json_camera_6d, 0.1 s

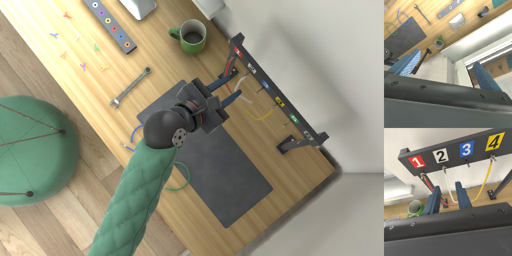R 87 -92 896, 68 -48 56, 62 78 -9, 31. L -125 -399 659, 0 11 99, 11 -99 11, 110. Camera 1200, 0 -11 -99
{"right": {"position": [0.087, -0.092, 0.896], "rotation": [0.393, -0.411, -0.823, 0.624, 0.776, -0.090], "gripper": 0.031}, "left": {"position": [-0.125, -0.399, 0.659], "rotation": [-0.994, -0.107, 0.007, 0.107, -0.988, 0.113], "gripper": 0.110}}

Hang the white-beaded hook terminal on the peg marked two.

{"right": {"position": [0.061, -0.071, 0.887], "rotation": [0.391, -0.415, -0.821, 0.630, 0.771, -0.090], "gripper": 0.052}, "left": {"position": [-0.126, -0.399, 0.658], "rotation": [-0.994, -0.107, 0.008, 0.107, -0.988, 0.112], "gripper": 0.110}}
